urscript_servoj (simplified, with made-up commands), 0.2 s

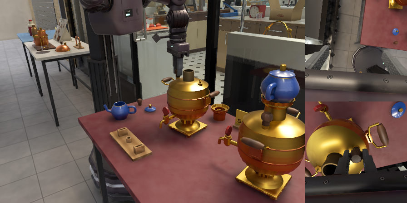R joints 108 43 -117 94 -74 12 89, 516 -240 246, 1 0 -100, -77 63 0, 25. L joints 41 113 -2 141 -70 39 -54, 342 261 462, 33 -28 -90, -42 -90 13, 110. Torso joints 752. Base. Camera 932 -1118 540, -48 78 -40, 86 51 -4
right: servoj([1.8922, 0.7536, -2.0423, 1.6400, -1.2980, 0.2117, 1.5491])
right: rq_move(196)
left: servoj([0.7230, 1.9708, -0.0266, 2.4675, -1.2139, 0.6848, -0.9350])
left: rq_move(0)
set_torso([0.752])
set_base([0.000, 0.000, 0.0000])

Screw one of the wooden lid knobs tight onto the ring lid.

right: servoj([1.8785, 0.7628, -2.0285, 1.6436, -1.2994, 0.2017, 2.0089])
right: rq_move(255)
left: servoj([0.7235, 1.9697, -0.0288, 2.4687, -1.2136, 0.6824, -0.9349])
set_base([0.000, 0.000, 0.0002])
